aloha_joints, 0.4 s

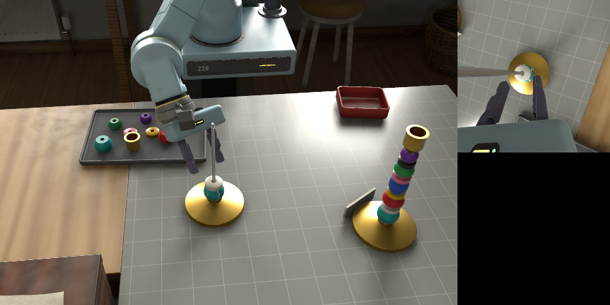R joints -5 47 -32 93 69 53 64, 705 -89 95, 55 28 -79, 45 -89 0, 42. Torso joints 449. Camera 1293 -91 656, -74 8 -67, 10 100 0
[-0.095, 0.824, -0.559, 1.615, 1.202, 0.923, 1.111, 0.58, 0.449]

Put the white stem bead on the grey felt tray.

[-0.110, 0.879, -0.548, 1.587, 1.269, 0.891, 1.096, 0.58, 0.449]
